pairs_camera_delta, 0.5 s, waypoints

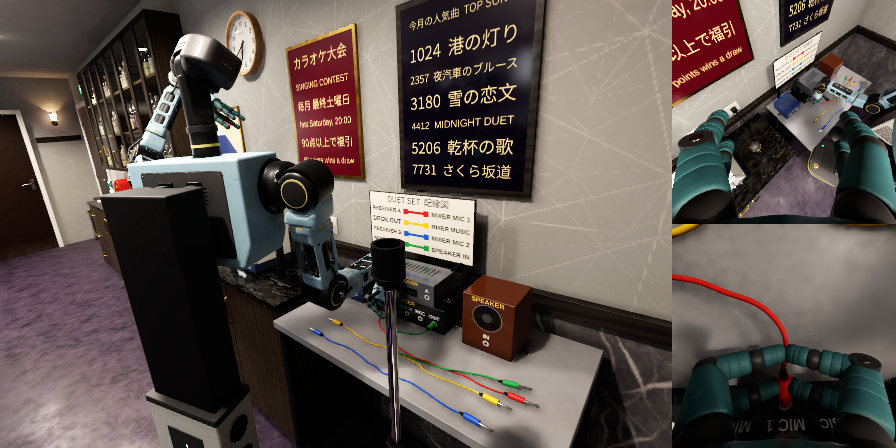R 171 319 1140, 9 95 29, -67 -16 73, 0, tips 19 -5 108, 19 6 108, -19 11 107, -19 -11 108. L -363 -366 1206, 81 56 18, 1 28 -96, 112, tips 19 66 131, 19 -66 131, -19 -66 131, -19 66 131. Base. Camera 651, -8 -96 -28

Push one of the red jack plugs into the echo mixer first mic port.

R: position x=+0 y=+0 z=+0 rotation rx=+0.0 ry=-0.1 rz=+0.0 thumb thumb_x=+0 thumb_y=+13 thumb_z=-13 index index_x=+0 index_y=-19 index_z=-21 middle middle_x=+0 middle_y=-18 middle_z=-18 ring ring_x=+0 ring_y=+20 ring_z=-19 | L: position x=+3 y=+0 z=+3 rotation rx=-0.1 ry=+0.0 rz=+0.1 | base forward=+0 left=+0 turn_left=+0.0
